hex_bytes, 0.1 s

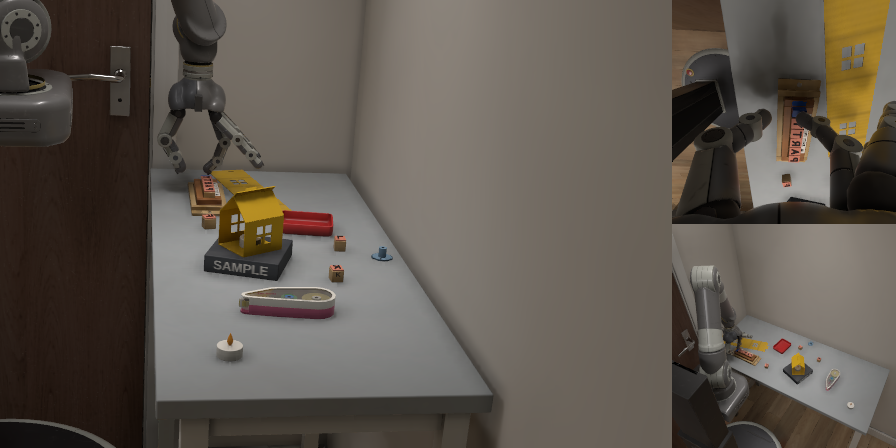R -242 554 1948, 0 100 0, 98 0 18, 33, tips 0 -29 176, 30 125 157, 0 27 178, -30 125 157. Camera 617, 3 32 95, 100 -8 0

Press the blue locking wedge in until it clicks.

7F6804829800800800C93800800800800800800800800800800800800
